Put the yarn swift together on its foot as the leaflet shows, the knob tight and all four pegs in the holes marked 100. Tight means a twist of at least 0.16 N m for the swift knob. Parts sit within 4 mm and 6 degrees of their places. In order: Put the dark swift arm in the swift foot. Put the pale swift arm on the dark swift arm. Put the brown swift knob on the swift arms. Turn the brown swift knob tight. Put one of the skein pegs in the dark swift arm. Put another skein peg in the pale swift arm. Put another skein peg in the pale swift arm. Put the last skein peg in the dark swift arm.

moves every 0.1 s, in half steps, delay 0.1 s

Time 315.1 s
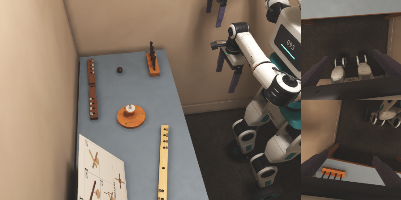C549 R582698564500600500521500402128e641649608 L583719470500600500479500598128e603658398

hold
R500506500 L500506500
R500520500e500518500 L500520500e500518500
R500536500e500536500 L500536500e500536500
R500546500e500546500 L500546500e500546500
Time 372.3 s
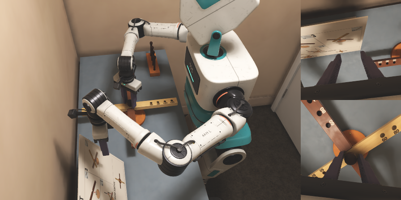C549 R474760472501600500408501540042e484698546 L455729392500600500487500599057e515676349

R500500500500392500500
R500500500500392500500
R499500502500392500500
R500500500498392499500
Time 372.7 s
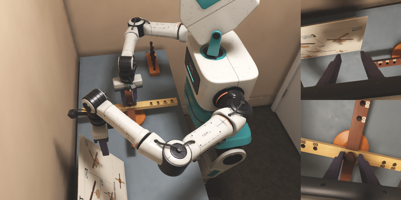C549 R474760472500600500408501460042e484697546 L455729392500600500487500599057e515676349

R500500500498392499500
R500500500500398500478
R500500500500434500500
R500500500500472500500
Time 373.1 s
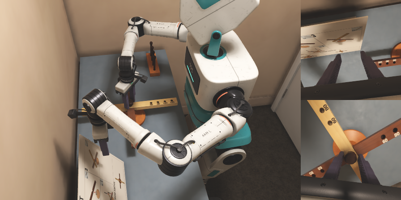C549 R474760472501600500461501408042e484697546 L455729392500600500487500599057e515676349

R500500500500492500500
hold
hold
hold
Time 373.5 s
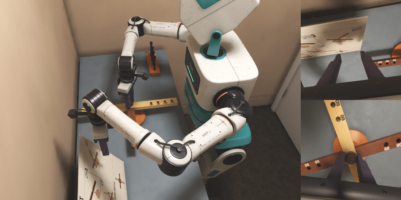C549 R474760473501600501467501405032e484697547 L455729392500600500487500599057e515676349

hold
R498500499500544500500
R498500499502590501500
R498500499502606501500
R500500497502608501500e498498499
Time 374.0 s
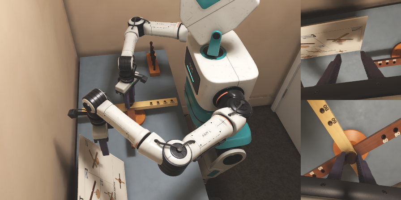C549 R474760473501600501431501427032e484698546 L456729392500600500487500599057e515676349

R500500497500608500500
R500500497500608500500
R498500496500608500500
R497500497502608501500
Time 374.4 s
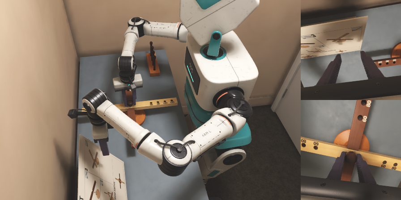C549 R474760473501600501400501499032e484698546 L456729392500600500487500599057e515676349

R497500497502608501500
R497500497500608503500
R497500497500608503500
R497500497500606503500
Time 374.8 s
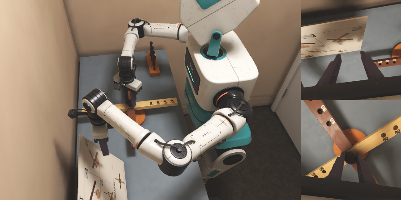C549 R474760473502600501430500572032e484700546 L456729392500600500487500599057e515676349

R497500497502590501500
R496500499502572501500
R496500499502564501500
R496500499502562501500
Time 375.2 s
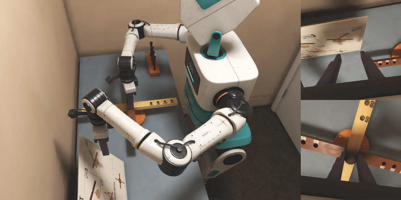C549 R475760473502600500485500599032e484701546 L456729392500600500487500599057e515676349

R496500499502562501500
R497500500502564501500
R501500498502564501500
R501500498500558500500
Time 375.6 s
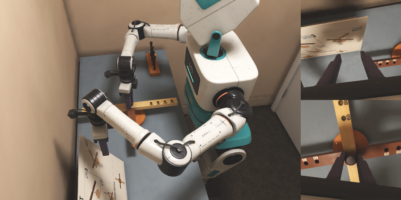C549 R474760473501600500530499595033e484702546 L455729392500600500487500599057e515676349

R500500497500534500500
R500500497500514500500
hold
hold
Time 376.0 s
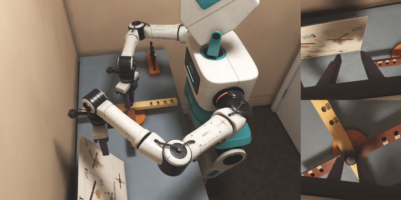C549 R474760473501600500549499587032e485702546 L455729392500600500487500599057e515676349

R500500500500500500500
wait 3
R500500500500500500518
R500498497500502500500
R500498497500504500500
hold
hold
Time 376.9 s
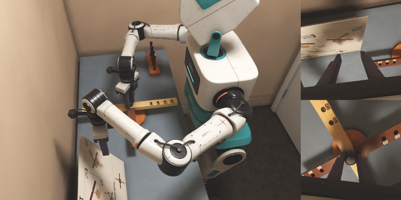C549 R474760472501600500550499587047e484702546 L455729392500600500487500599057e515676349

hold
hold
hold
R502470501
R504442508e496462505
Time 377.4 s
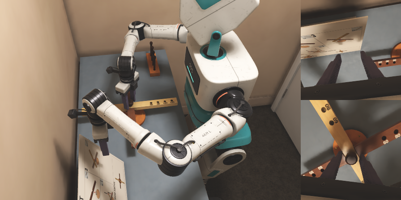C549 R474760472501600500550499586050e484702546 L455729392500600500487500599057e515676349

R515444538500500500497e509460533
R527462573500500500495
R535480595
R540492602
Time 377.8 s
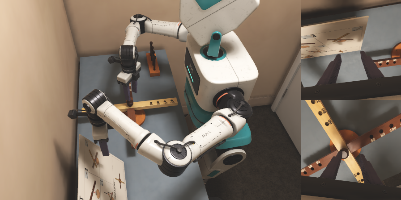C549 R478748483500600500550500586050e490695559 L455729392500600500487500599057e515676349

R541500603
R540500604501500498496
R542500606
R542500606501500498497
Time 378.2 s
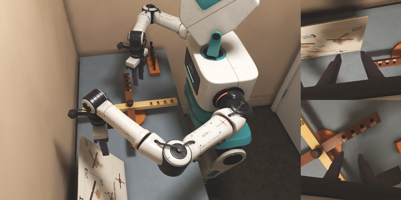C549 R487748506500600499550500586041e509694580 L455729392500600500487500599057e515676349

R540498604
R540498604
R541498603
R541498603502500501495
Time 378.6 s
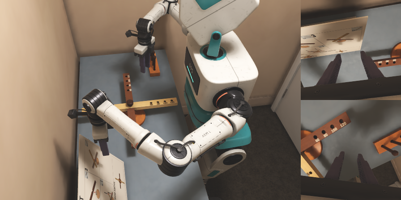C549 R496747529500600499550500586038e538688594 L455729392500600500487500599057e515676349

R539498603
R538498600e633474500
R531498581
R522500558
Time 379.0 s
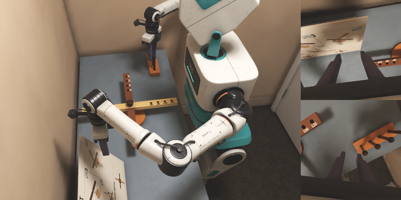C549 R504747551500600499550501586033e567682595 L456729392500600500487500599057e515676349

R513500532
R504500511
hold
hold
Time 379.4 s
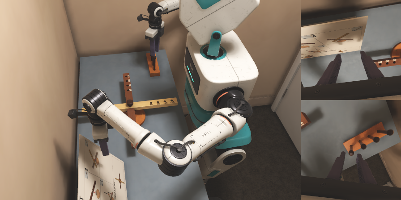C549 R506747557500600500550500586033e572681594 L455729392500600500487500599057e515676349

R500514500
R501530498
R503536500
R502534501
